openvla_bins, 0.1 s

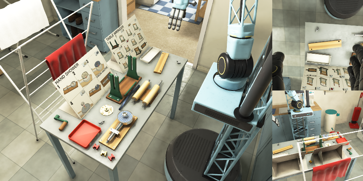R 300 -488 1554, 3 70 72, -49 63 -60, 152, tips 0 -92 176, 30 90 178, 0 90 178, -30 90 178. Camera 1160, 0 -69 -73

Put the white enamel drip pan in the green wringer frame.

112 133 119 126 131 125 255 128 128 128 128 128 128 128 128 128 128 128 128
